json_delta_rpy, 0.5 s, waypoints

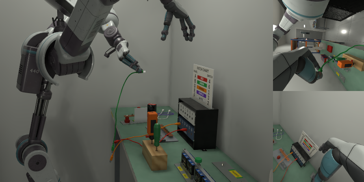R 502 -334 1456, 0 0 -100, 100 0 0, 119, tips 21 -14 152, 30 130 154, 6 130 155. L 383 -205 1298, 58 -50 -65, 62 79 -6, 0, tips 23 -45 153, 24 -74 155, 9 -56 78. Base. Camera -346 -1419 1470, 50 85 -19, 86 -50 2

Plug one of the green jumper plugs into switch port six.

{"right": {"position": {"x": -0.6, "y": 0.7, "z": 1.6}, "rotation": {"roll": 0.0, "pitch": -0.2, "yaw": 0.0}}, "left": {"position": {"x": 65.5, "y": -26.7, "z": -110.0}, "rotation": {"roll": -0.3, "pitch": 0.6, "yaw": 5.4}, "thumb": {"thumb_x": 3.9, "thumb_y": -27.1, "thumb_z": -11.1}, "index": {"index_x": 5.0, "index_y": 28.1, "index_z": -12.0}, "middle": {"middle_x": 0.0, "middle_y": 0.0, "middle_z": 1.0}}, "base": {"forward": -0.2, "left": 0.2, "turn_left": 0.0}}
